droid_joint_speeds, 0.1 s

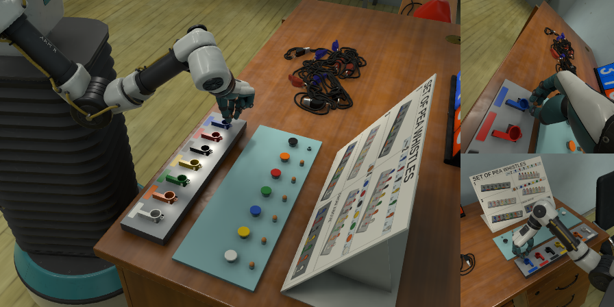R joints 29 -5 103 30 -104 -48, 517 -105 61, 3 3 -100, 46 89 4, 5, tips 15 37 124, 24 56 125, 7 57 125, -10 41 62, -22 39 57. Torso joints 282. Camera 570 -971 701, -5 75 -66, 100 7 0

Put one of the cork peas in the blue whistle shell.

[-0.04, 0.01, -0.02, 0.11, -0.08, -0.20, 0.96, 0.000, 0.000, 0.000, 0.000, 0.000, 0.000, 0.000, 0.000, 0.000, 0.000, 0.000, 0.000, 0.000, 0.000, 0.000, 0.000]
